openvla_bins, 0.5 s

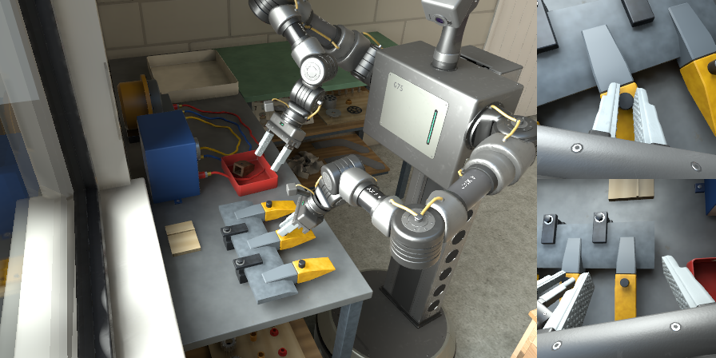R -2 -56 1291, -52 83 23, -52 -52 68, 76. L 42 135 1259, -62 54 57, 21 -58 79, 16. Base. Camera 934, 2 -80 -59

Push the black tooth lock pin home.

128 128 128 128 128 128 176 129 127 127 128 128 128 105 128 128 128
